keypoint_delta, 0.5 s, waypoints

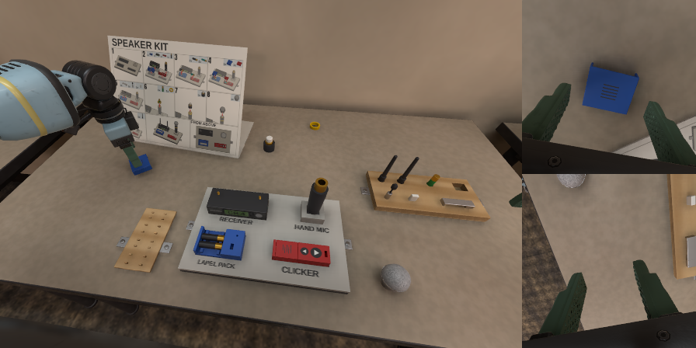R 386 274 159, -1 100 0, 13 0 99, 49. L -358 428 455, 0 100 0, -54 0 84, 76. Base. Camera 483, 0 75 66, 100 0 0

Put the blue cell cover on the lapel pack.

R509498500500499500501499500 L500504501501499500500499499 B500500500
